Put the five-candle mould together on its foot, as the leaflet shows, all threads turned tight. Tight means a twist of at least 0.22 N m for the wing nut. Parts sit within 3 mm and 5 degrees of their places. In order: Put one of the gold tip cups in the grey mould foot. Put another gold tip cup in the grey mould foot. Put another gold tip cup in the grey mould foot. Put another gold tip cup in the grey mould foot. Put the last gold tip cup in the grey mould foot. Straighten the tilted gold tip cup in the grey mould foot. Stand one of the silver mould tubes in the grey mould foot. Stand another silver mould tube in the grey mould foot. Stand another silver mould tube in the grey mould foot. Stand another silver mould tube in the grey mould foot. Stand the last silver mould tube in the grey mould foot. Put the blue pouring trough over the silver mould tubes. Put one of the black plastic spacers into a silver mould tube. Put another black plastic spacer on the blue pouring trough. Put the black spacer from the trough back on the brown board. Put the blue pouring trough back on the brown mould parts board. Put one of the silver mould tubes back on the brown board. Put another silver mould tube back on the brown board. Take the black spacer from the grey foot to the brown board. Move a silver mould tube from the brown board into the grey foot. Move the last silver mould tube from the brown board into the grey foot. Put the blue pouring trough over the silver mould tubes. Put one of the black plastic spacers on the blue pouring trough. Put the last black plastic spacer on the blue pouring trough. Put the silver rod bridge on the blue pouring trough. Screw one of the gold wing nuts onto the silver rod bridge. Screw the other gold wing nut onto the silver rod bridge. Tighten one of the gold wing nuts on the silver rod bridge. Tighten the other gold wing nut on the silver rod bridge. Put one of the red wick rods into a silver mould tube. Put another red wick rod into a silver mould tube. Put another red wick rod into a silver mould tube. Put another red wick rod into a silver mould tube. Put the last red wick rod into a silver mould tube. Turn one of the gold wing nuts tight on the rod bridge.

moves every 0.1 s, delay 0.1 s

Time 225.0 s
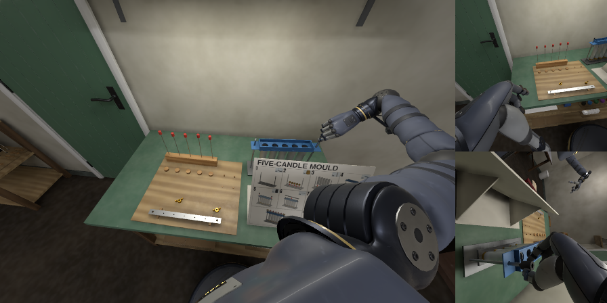C547 R604608378470587540420500440004t515533623i516560625m507544565r490541558l478540552e618565302 L379587260550587504508500400072t515512623i516395624m506457574r490460566l478461560e384583169 E465547

R500495500
hold
Rr499501499l500501499
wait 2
R498491500
R496483500500501500500
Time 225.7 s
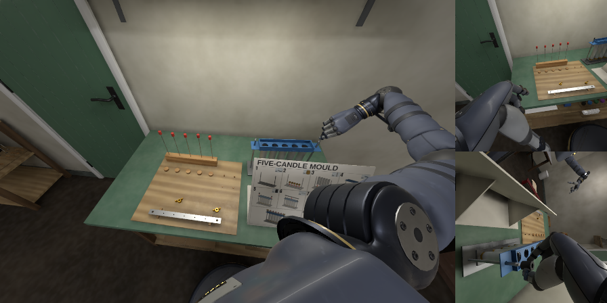C547 R604606378470587540420500440004t515533623i516560625m507545563r489542556l478542551e618564302 L379587260550587504508500400072t515512623i516395624m506457574r490460566l478461560e384583169 E465547

R490483500500503500500
R482487501500506500500
R471493500500512501500
R463497500500516501500e504514478
R459501498500518501500e503516478
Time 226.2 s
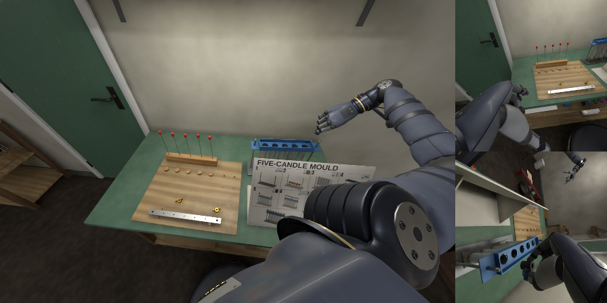C547 R594599379475587543413500451004t515533623i516560625m507545563r489542556l478542551e620566298 L379587260550587504508500400072t515512623i516395624m506457574r490460566l478461560e384583169 E465547

R458503497500519501500
R458505496500520501500
R458505496500519501500
R458506496501519501500
R458507496501519501500e502501491
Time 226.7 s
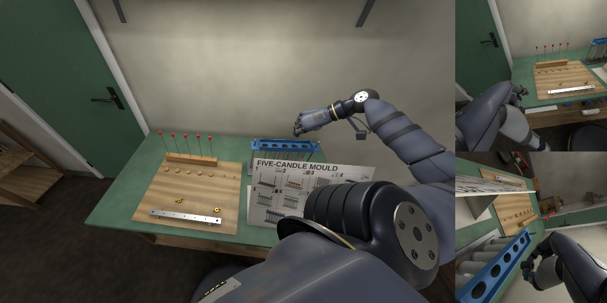C547 R573602378491587548401499484004t515533623i516560625m507545563r489542556l478542551e621571288 L379588260550587504508500400072t515512623i516395624m506457574r490460566l478461560e384583169 E465547

R458507496500519502500e501499497
R458507496500519502500
R458508496500519501500
R458509495500519501500e498487519
R457509495500519501500e495490527
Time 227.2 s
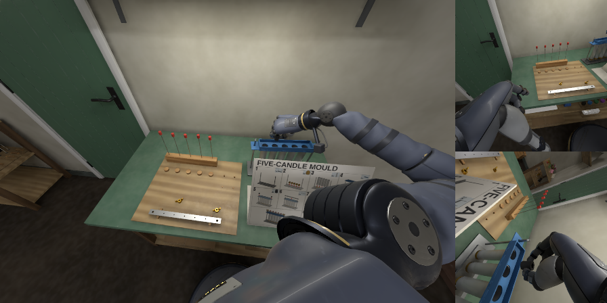C547 R551606376508587548402498519004t515533623i516560625m507545563r489542556l478542551e622568289 L379588260550587504508500400072t515512623i516395624m506457574r490460566l478461560e384583169 E465547

R458508496501519501500e491489535
R459509496501519501500e486481544
R459510497500519501500e478471555
R460512498500519501500
R460513499500519501500
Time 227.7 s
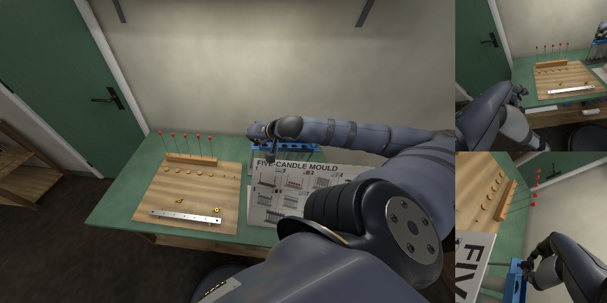C547 R530611374524587543414498552004t515533623i516560625m507545563r489542556l478542551e615558310 L379588260549587504508500400072t515512623i516395624m506457574r490460566l478461560e384583170 E465547

R460515499500520501500e446477562 Le500500500
R462518500500520501500e438485557
R464522501500519501500
R468523504500518501500
R474528504500518501500
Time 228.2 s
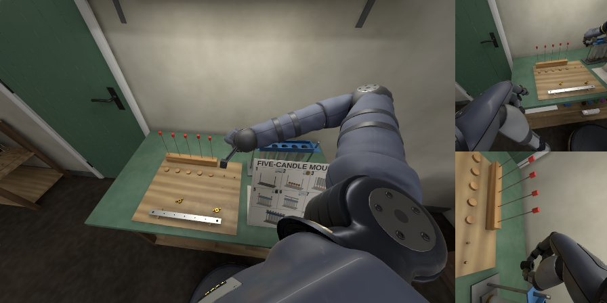C547 R511621374536587533438497578004t515533623i516560625m507545563r489542556l478542551e587548341 L379588260550587504508500400072t515512623i516395624m506457574r490460566l478461560e384583169 E465547

R479531505500519501500e448512522
R485535506500519501500e454515515
R489538508500519501500e460520510
R494539507500519501500e464523506
R497540506500518500500
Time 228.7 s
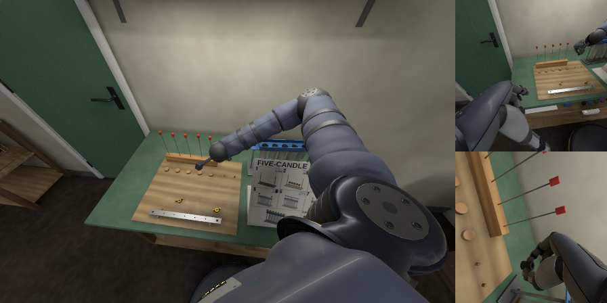C547 R502639377544588518469496595004t515533623i516560625m507545563r489542556l478542551e560555352 L380588260550587504508500400072t515512623i516395624m506457574r490460566l478461560e384583169 E465547

R499540506500518500500
R499539504500517501500
R500535502500513501500
R500528501500507501500
R501516500500503500500
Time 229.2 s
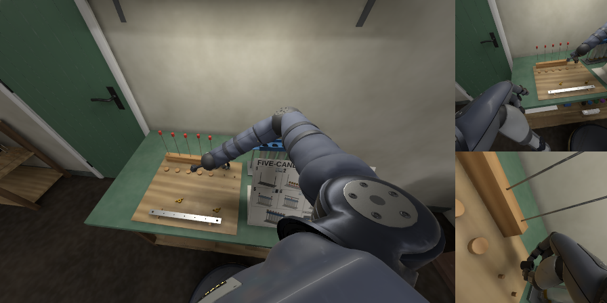C547 R501659378547588505497496600004t515533623i516560625m507545563r489542556l478542551e547569352 L379587260550587504508500400072t515512623i516395624m506457574r490460566l478461560e384583169 E465547

hold
hold
hold
R500503500e497499500
R500507500
R500506500
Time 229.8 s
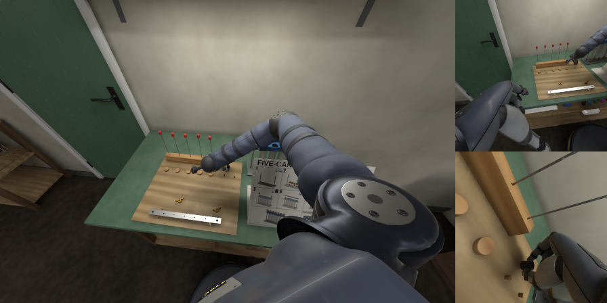C547 R502662379547588504498496600004t515533623i516560625m507545563r489542556l478542551e544572351 L379588260550587504508500400072t515512623i516395624m506457574r490460566l478461560e384583169 E465547

R500504500
hold
R500501500
hold
hold
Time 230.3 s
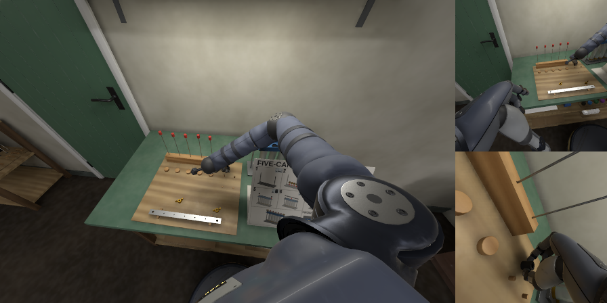C547 R501664379547588504498496600004t515533623i516560625m507545563r489542556l478542551e543573351 L379588260550587504508500400072t515512623i516395624m506457574r490460566l478461560e384583169 E465547

Rt501508498i501490497
Rt500503499i500497499
Rt500499500i500501500
Rt500498500i500502500
Rt500497500i500503500
Rt500496500i500504500
Rt500487500i499513500m500498503r500500503l501498502
Rt500479501i499521500m500499507r500499504l501497504
Ri500518500m499499509r501498507l500498504
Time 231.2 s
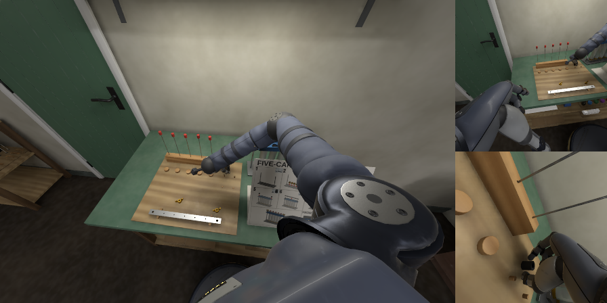C547 R501664379547588504498496600018t515523624i515570625m507544565r490542557l478541552e543573351 L379588260550587504508500400072t515512623i516395624m506457574r490460566l478461560e384583169 E465547

Ri500511500r500500504l500499503
Rm500500505r500500504
Rr500500502l501500502
Rr500500502
Rr500500502l501500502
R500498500l500500502
R500488500500500501500r500499501
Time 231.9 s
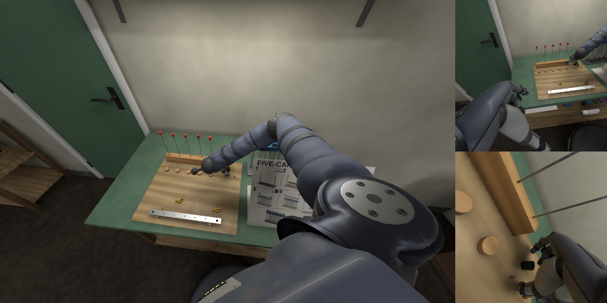C547 R501664379547588504498496600041t515508624i515585625m507543574r490541565l479539557e543573351 L379588260550587504508500400072t515512623i516395624m506457574r490460566l478461560e384583169 E465547

R501475500500500502500l500500502
R505461500500501504500e523477504
R508452501500501507500e532471503
R514448502499501508500e539468500
R520450503499501508500
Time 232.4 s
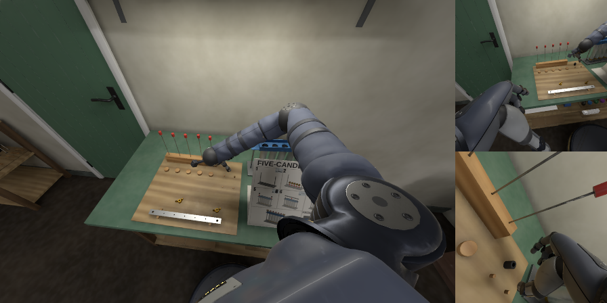C547 R503649379541591504499496600041t515508624i515585625m507543574r490540566l479539560e553564352 L380588260550587504508500400072t515512623i516395624m506457574r490460566l478461560e384583169 E465547

R526453505499501508500
R532456507499501508500
R537460508499501507500
R541465508499501507500
R545469507499501508500
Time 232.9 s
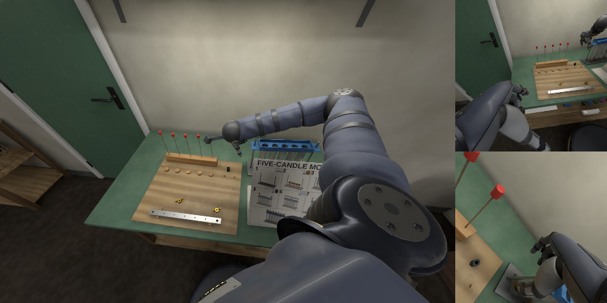C547 R517625381527596502501497600041t515508624i515585625m507543574r490540566l479539560e580552345 L379588260550587504508500400072t515512623i516395624m506457574r490460566l478461560e384583169 E465547

R548473506500502508500
R550478504500502508500
R552482502500501508500
R554488500499501508500
R554493498499501508500e535512445
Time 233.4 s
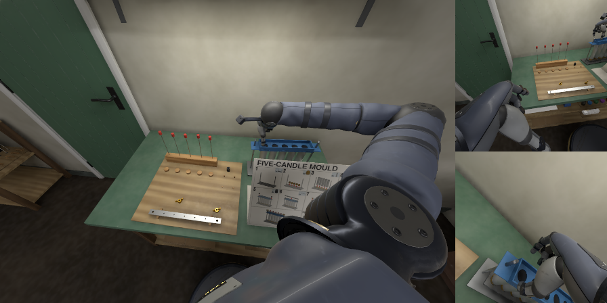C547 R542611384512599501504498600041t515508624i515585625m507543574r490540566l479539560e607552323 L379588260550587504508500400072t515512623i516395624m506457574r490460566l478461560e384583169 E465547

R550500496500501507500
R543508494500501506500
R531514495500501504500
R519518496
R509521498
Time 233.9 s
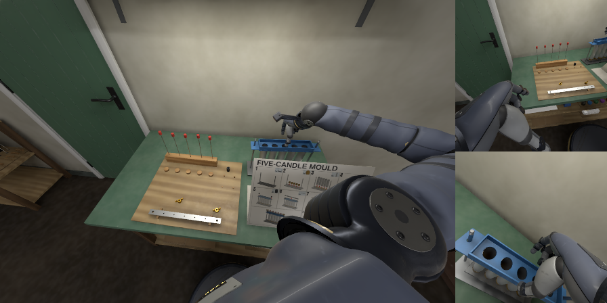C547 R565613381500600500506499600041t515508624i515585625m507543574r490540566l479539560e620556299 L379588260550587504508500400072t515512623i516395624m506457574r490460566l478461560e384583170 E465547

R503523499
R500515500
hold
hold
R500500500
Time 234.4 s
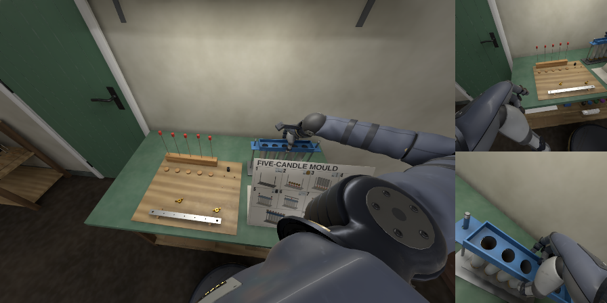C547 R568621381500600501506499600041t515508624i515585625m507543574r490540566l479539560e621556298 L379588260550587504508500400072t515512623i516395624m506457574r490460566l478461560e384583169 E465547

Rt500504500i500496500
Ri500495500
Rt500504500i500495500
Rt500504500i500495500
Ri500495500
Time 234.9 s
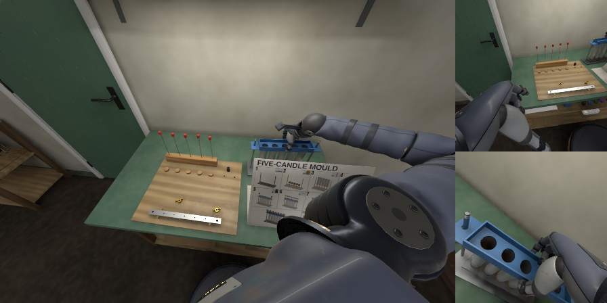C547 R568621381500600501506499600035t515512624i515581625m507543574r490540566l479539560e621556298 L379588260550587504508500400072t515512623i516395624m506457574r490460566l478461560e384583169 E465547

Rt500499500i500499500
Rt501510499i501489499m500500499r500500499l500500499
Rt502523496i503477495m500500497r500500497l501500497
Rt503532493i504469492
R500498500m500500497r500500497
R499496500t503533492i504468491m500500497r500500497l501500498
R499492500m500500497l501500498
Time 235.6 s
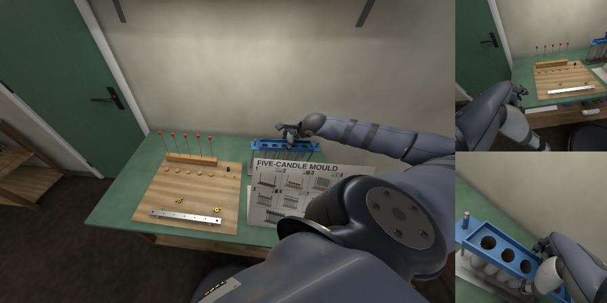C547 R568621381500600501506499600031t515514624i516577625m507543571r490540563l479539557e621556298 L379588260550587504508500400072t515512623i516395624m506457574r490460566l478461560e384583169 E465547

R499490499m500500497r500500497l500500498
R499492499500499500500m500500497r500500497l500500498
hold
Rm500500497r500501497l500501498
hold
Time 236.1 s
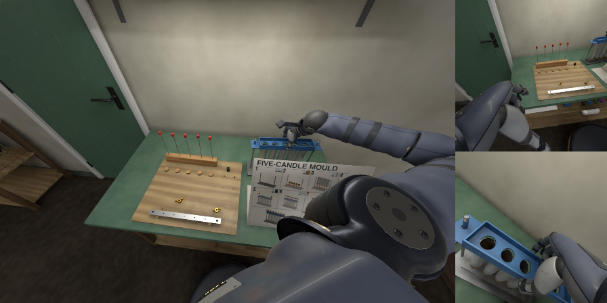C547 R568618381500600500506500600030t516515624i516577625m507543566r490540559l479539554e621556297 L379588260550587504508500400072t515512623i516395624m506457574r490460566l478461560e384583169 E465547

R499498500e500504499
R499497500m500501498r500501499l500501499
R499494500
R499490499
R499485499m500501499r499501499l500501499
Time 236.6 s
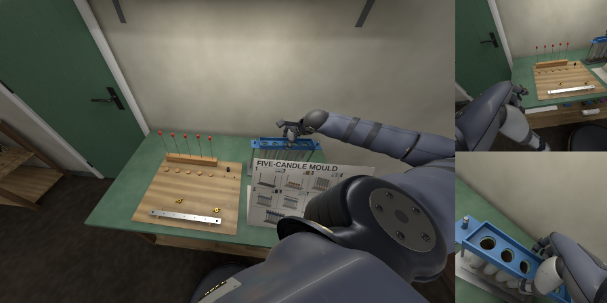C547 R568618381500600500506500600031t516515624i516577625m507544563r490541557l478541552e621557297 L379588260550587504508500400072t515512623i516395624m506457574r490460566l478461560e384583169 E465547

R499482500
R499481499
R499481499
R499483499
R500489500
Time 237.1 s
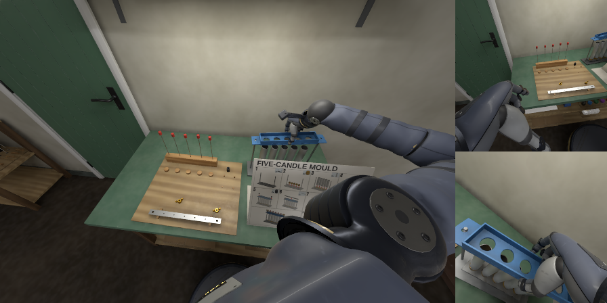C547 R568609381500600501505499600031t516515624i516577625m507545562r490542556l478542551e621557296 L379588260550587504508500400072t515512623i516395624m506457574r490460566l478461560e384583169 E465547

hold
R500497500
hold
R500497499
R499492499
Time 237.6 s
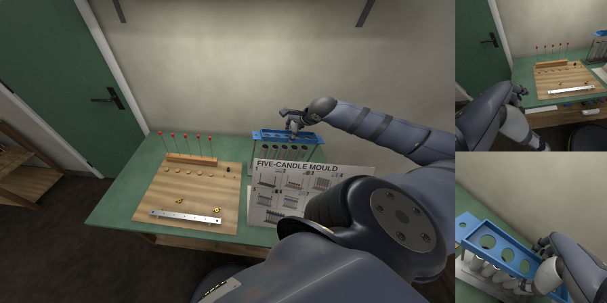C547 R568607381500600500505500600031t515515624i517577625m507545562r490542556l478542551e621557296 L379588260550587504508500400072t515512623i516395624m506457574r490460566l478461560e384583169 E465547

R495487499
R484487497
R471490495
R458495492500501501500e489498527
R449500491
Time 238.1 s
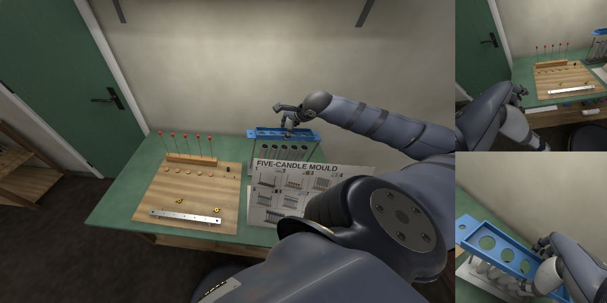C547 R559602379500600500505500600031t515515624i517577625m507545562r490542556l478542551e620556300 L379588260550587504508500400072t515512623i516395624m506457574r490460566l478461560e384583169 E465547

R446503491t504532492r500501500
R447505490
R448506489499501501500
R448507489
R448507489
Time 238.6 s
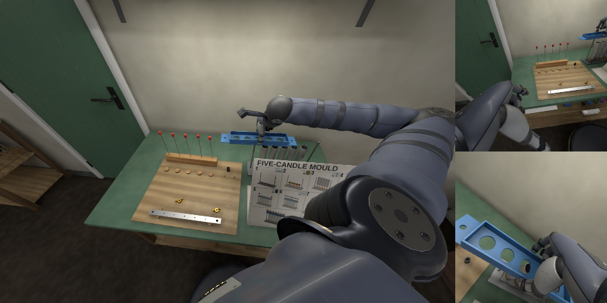C547 R531605374499600500507500600031t516515624i517577625m507545562r490543556l478542551e609552321 L379588260550587504508500400072t515512623i516395624m506457574r490460566l478461560e384583169 E465547

R448508489500500501500e455492540
R448510489e453493537
R449511488500501501500e450495534
R450513487e448500530
R450514487e445501526
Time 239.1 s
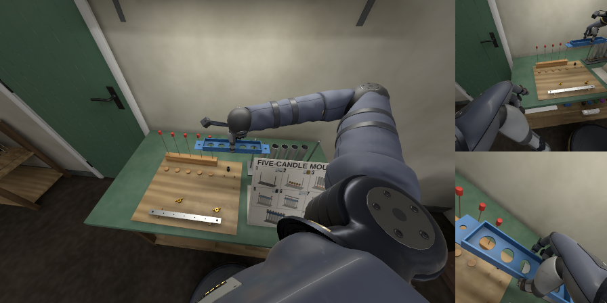C547 R503610369498600500508500600031t516515624i517577625m507545562r490543556l478542551e585548342 L379587260550587504508500400072t515512623i516395624m506457574r490460566l478461560e384583169 E465547

R451517487500500501500
R452518487500501501500
R453521486500501501500
R454522486t504533492e446514507
R455525486e447514503
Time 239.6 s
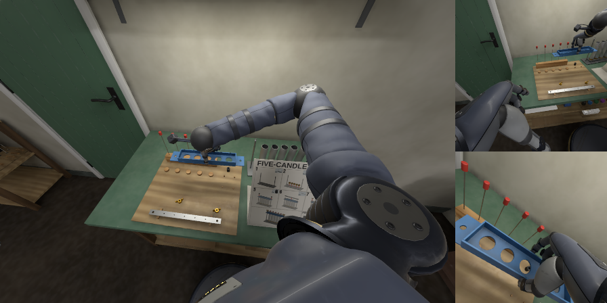C547 R477622362497600500509500600031t516515624i517577625m507545562r490543556l478542551e556553353 L379588260550587504508500400072t515512623i516395624m506457574r490460566l478461560e384583169 E465547

R457527486500501501500e449517499
R459529486e452521495
R461532486e456522492
R463534487501500501500e458523489
R466537488501501502500e461526486
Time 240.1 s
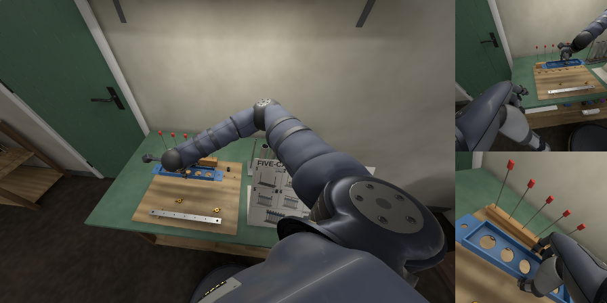C547 R455638355497600500510500599031t517515625i517577625m507545562r490543556l478542551e529562352 L379588260550587504508500400072t515512623i516395624m506457574r490460566l478461560e384583169 E465547

R472539489e468526485
R479538492e475524485
R489533495e484521488
R496525498e492516492
R500514500e497509496
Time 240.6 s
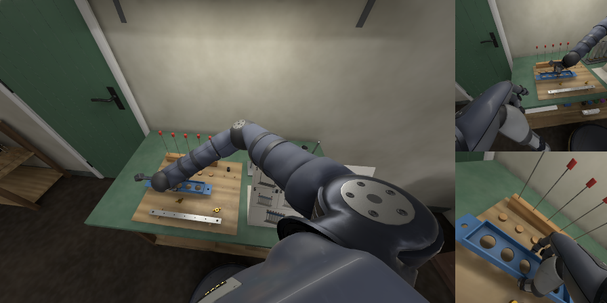C547 R443658351496600501511500599031t517515625i517577625m507545562r490543556l478542551e514575345 L380588260550587504508500400072t515512623i516395624m506457574r490460566l478461560e385583169 E465547

Re500502499
hold
hold
hold
hold
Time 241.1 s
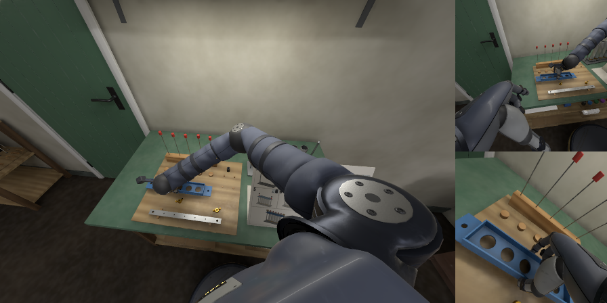C547 R443660351495600501511500599031t517515625i517577625m507545562r490543556l478542551e513578344 L379588260550587504508500400072t515512623i516395624m506457574r490460566l478461560e384583169 E465547

hold
R502498500
hold
hold
hold
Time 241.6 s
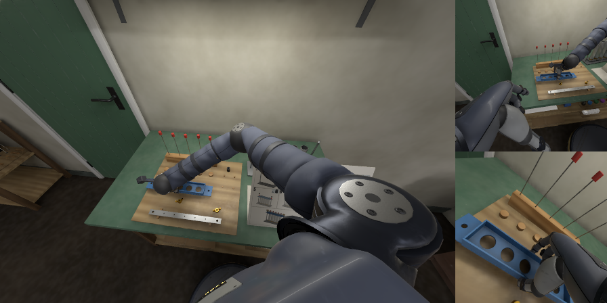C547 R443660351495600501511500599031t517515625i517577625m507545562r490543556l478542551e513577344 L379588260550587504508500400072t515512623i516395624m506457574r490460566l478461560e384583169 E465547

R500502500
R500504500
R500505499
R500504499
R500504499
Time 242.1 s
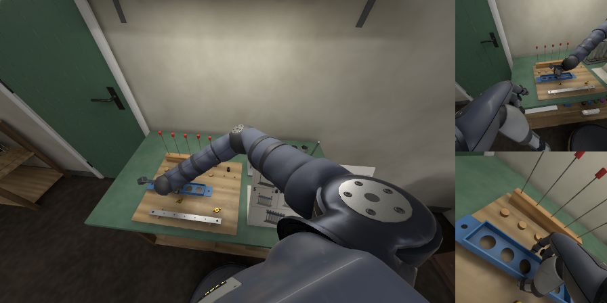C547 R443662351495600501511500599031t517515625i517577625m507545562r490543556l478542551e513579343 L379588260550587504508500400072t515512623i516395624m506457574r490460566l478461560e384583169 E465547

R500503500
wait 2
R501500500t501525495i501476494
Rt500509499i500491499
Rt500499500i500501500
Rt500498500i501502500
Rt500497500i501503500
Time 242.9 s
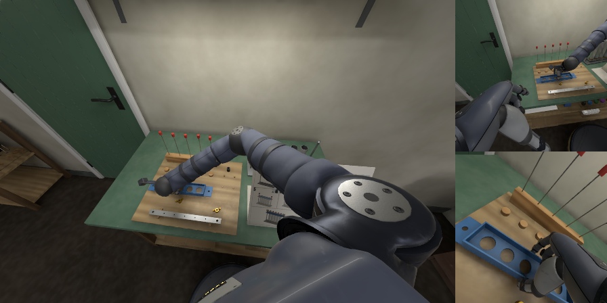C547 R443664351495600501511500599033t517513625i516578626m507545562r490543556l478542551e513580343 L379588260550587504508500400072t515512623i516395624m506457574r490460566l478461560e384583169 E465547

Rt500496500i500504500
Rt499494500i499507500m500499505r500498504l501498502
Rt499496500i499504500m500498507r500499504l501497504
Rt499499500i499502500m500499508r500498507l500499504
Rt499501500i499500500m500500506l500499503
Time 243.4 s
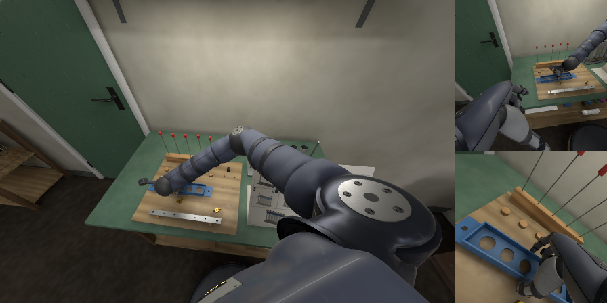C547 R443664351495600501511500599042t516507625i516585626m507544568r490541559l479540554e513580343 L379588260550587504508500400072t515512623i516395624m506457574r490460566l478461560e384583169 E465547

R500499500t499501500m500500505r500500504
R500494500r500500502l500500502
R500488500r500500502l501500502
R500481500r500500502
R500477500l501500502e501485506
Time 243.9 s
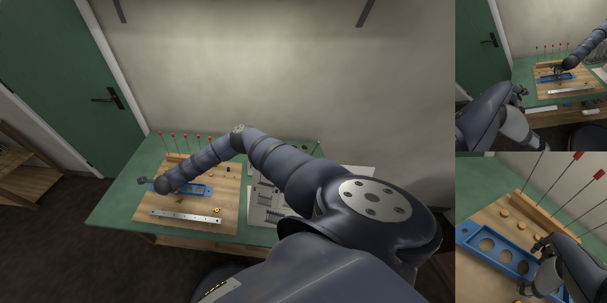C547 R443660351495600501511500599041t515508625i515585626m507543574r490540565l478539557e513578344 L379588260550587504508500400072t515512623i516395624m506457574r490460566l478461560e384583169 E465547

R500484500r500500501
Rl500500502
hold
R500500500
R501498500t500503500i500496500
R505491501t500511500i500489500
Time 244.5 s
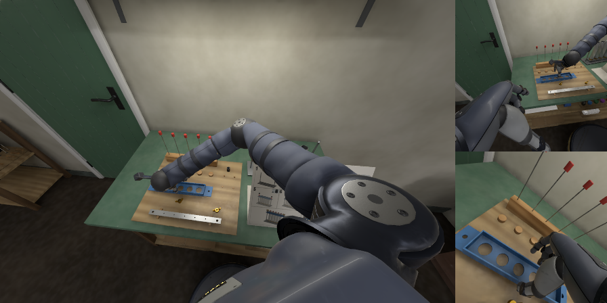C547 R443655351495600501511500599041t515508625i515585626m507543574r490540566l479539560e514574345 L379588260550587504508500400072t515512623i516395624m506457574r490460566l478461560e384583169 E465547

R511484503i500490500
R525479507t500506499r500500499l500500499
R539478510500499500500t500499500r500499500l501500500
R548478512500495500500t500501499i500495499e550478516
R551478511500492499500t500512498i501486497m500500498r500500498l500500498e555475513
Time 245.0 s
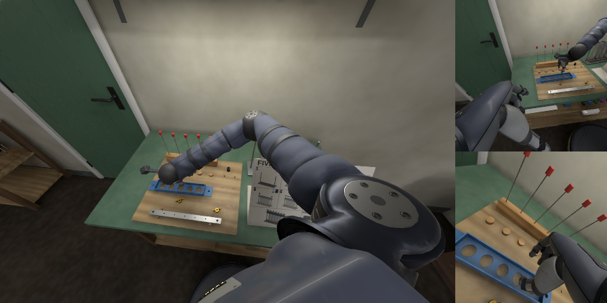C547 R453646353495600501511500599027t515517624i515575626m507543574r490540566l479539559e525569350 L380588260550587504508500400072t515512623i516395624m506457574r490460566l478461560e385583169 E465547

R551479510500490499500t500502500i500498500m500500501r500501500l500499500e560476508
R550479509500490499500i500505501l500500501
R551479509500490499500t500495501r500500501
R551480509500490499500
R551480508500490499500
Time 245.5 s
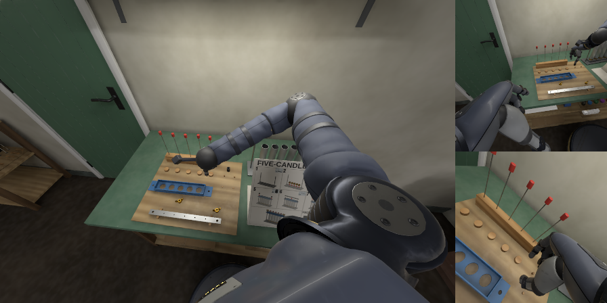C547 R480635359496600501493499600024t515519624i515573625m507543575r490541566l479539560e557557353 L379588260550587504508500400072t515512623i516395624m506457574r490460566l478461560e384583169 E465547

R551480508500491499500e567485476
R551479508500491499500e567488468
R551480507500490499500e567494459
R552481507500490499500
R553481508500490500500
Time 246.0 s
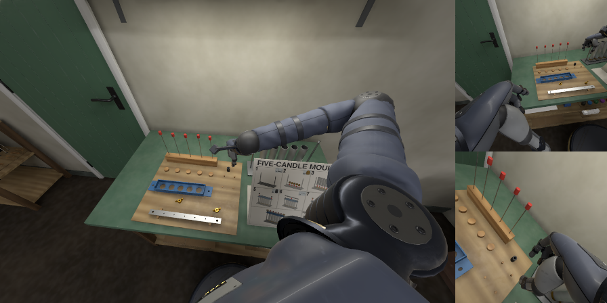C547 R508624362497600500475499597025t515519624i515574626m507543575r490540566l479539560e593551337 L379588260550587504508500400072t515512623i516395624m506457574r490460566l478461560e384583169 E465547

R553482509500490500500
R553483508500490499500e540512440
R553485509500490499500
R553487510500490499500
R554489510500490499500
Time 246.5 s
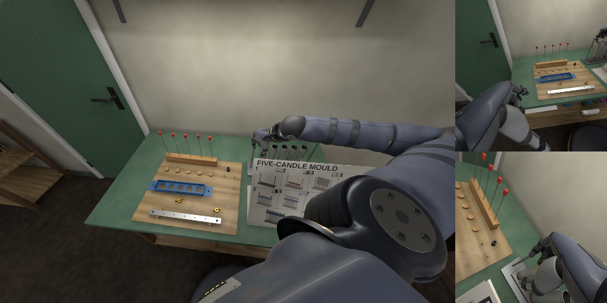C547 R536615367497600499458499591025t515519624i515574626m507543575r490540566l479539560e618556306 L379588260550587504508500400072t515512623i516395624m506457574r490460566l478461560e384583170 E465547

R554491511501490499500e512506461
R554494512501490499500e508506469
R554497512500490499500e505505477
R554501513500490499500e503505484
R553505514500490499500e501504493
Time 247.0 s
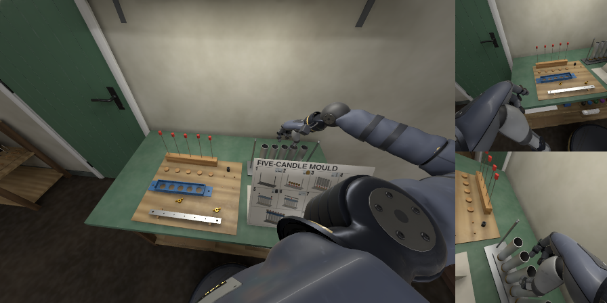C547 R565611372498600500443499582025t515519624i515574626m507543575r490540566l479539560e624558287 L379588260550587504508500400072t515512623i516395624m506457574r490460566l478461560e384583170 E465547

R549511514500490499500e500505498
R543516512500491499500e498508505
R531521509500492499500
R520524506501494499500
R510526503501496499500
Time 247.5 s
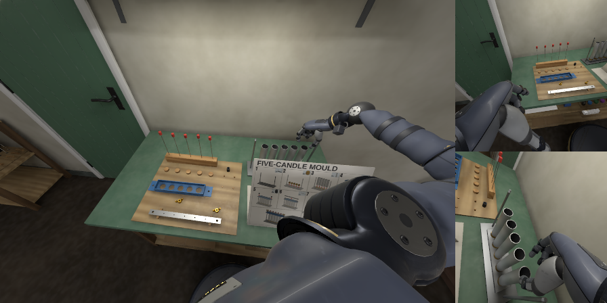C547 R588617378499600499430500571025t515519624i515574626m507543575r490540566l479539560e623562287 L379588260550587504508500400072t515512623i516395624m506457574r490460566l478461560e384583169 E465547

R504525501
R500516500
hold
R500500500
hold
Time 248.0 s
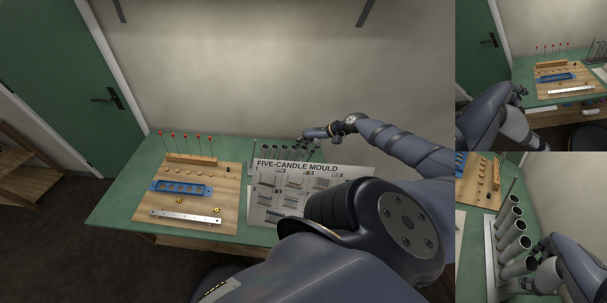C547 R591627379500600500427500569025t515519624i515574626m507543575r490540566l479539560e623563288 L379588260550587504508500400072t515512623i516395624m506457574r490460566l478461560e384583169 E465547

Rt500505500i500496500
Ri500495500
R499500500t500505500i500495500
Rt500504500i500495500
Rt500504500i500497500
Rt500503499i500495499m500500499l500500499
Rt500511497i501487496m500500497r500500498l500500498
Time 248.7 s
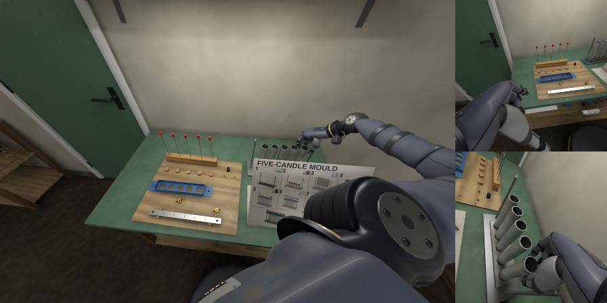C547 R591627379500600500427500569018t515524624i515570626m507543575r490540566l479539560e623563288 L379588260550587504508500400072t515512623i516395624m506457574r490460566l478461560e384583169 E465547

Rt502519495i503480494r500500497l501500497
Rt502521494i503480493m500500497r500500497
Rt502522494i503480494m500500497r500500497l501501497
Rt502521494m500500497r500500497
R500498500m500500497r500500497l500500498
